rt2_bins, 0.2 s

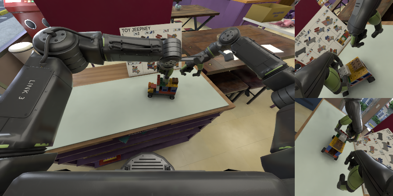R 541 -238 110, 0 -1 -100, 16 99 -1, 19, tips 17 23 106, 17 71 108, 6 43 74, -10 40 66, -22 39 59. L 500 -101 122, -2 0 -100, -99 11 2, 16, tips 17 -25 106, 17 -68 108, 6 -45 62, -10 -43 56, -22 -42 51. Base. Head 0 52. Camera 98 -2 477, 61 0 -79, 0 -100 0

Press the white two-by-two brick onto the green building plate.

0 127 128 128 128 128 128 203 128 128 128 128 128 128 128 128 128 128 128 128 128 128 128 128 128 125 127 126 125 254 128 128 128 128 128 128 128 128 128 128 128 128 128 128 128 128 128 128 128 128
